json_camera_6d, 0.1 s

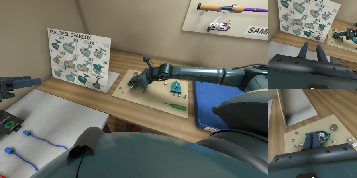R 1 -62 615, -68 8 73, 52 -64 56, 6. L -340 -28 335, 22 -22 95, 96 20 -18, 30. Base. Head -20 49. Camera 475, 0 -66 -75
{"right": {"position": [0.001, -0.062, 0.615], "rotation": [-0.511, -0.762, -0.397, 0.522, -0.643, 0.561], "gripper": 0.006}, "left": {"position": [-0.340, -0.028, 0.335], "rotation": [0.151, -0.956, -0.251, 0.964, 0.199, -0.176], "gripper": 0.030}, "base": [0.000, 0.000, 0.000], "head": [-0.354, 0.848]}

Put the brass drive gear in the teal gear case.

{"right": {"position": [0.001, -0.064, 0.612], "rotation": [-0.511, -0.762, -0.397, 0.522, -0.643, 0.561], "gripper": 0.005}, "left": {"position": [-0.340, -0.028, 0.335], "rotation": [0.151, -0.956, -0.251, 0.964, 0.199, -0.176], "gripper": 0.030}, "base": [0.000, 0.000, 0.000], "head": [-0.355, 0.848]}
